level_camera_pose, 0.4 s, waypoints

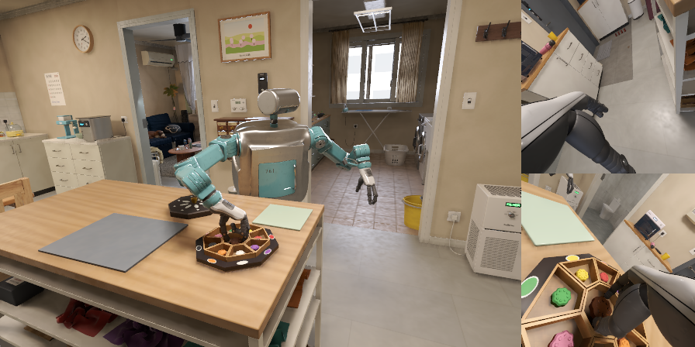R -98 452 821, 0 100 0, 99 0 -17, 24, tips 14 20 124, 16 73 125, 7 44 68. L 490 521 1322, -6 98 18, -28 -19 94, 96, tips 15 12 123, 21 -106 124, 4 -106 125. Base. Camera 1337, -1 28 96, 100 4 0
R476613455500600500599500483024t500500500i500500500m500500500 L622630580494598518472481594096t500500500i500500500m500500500 B500500500

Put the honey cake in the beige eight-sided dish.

Rt501500500
